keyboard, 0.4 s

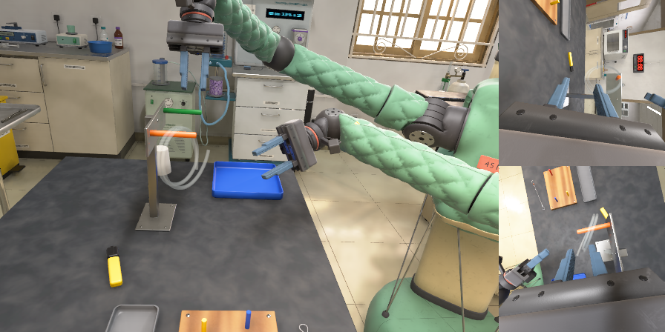R -102 153 714, 3 88 -47, -100 0 -6, 27. L 54 312 696, -79 29 -53, -43 -89 16, 46. Camera 492, 3 42 91, 100 -7 0

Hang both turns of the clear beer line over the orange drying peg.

R> d2 r1 L> d2 r2
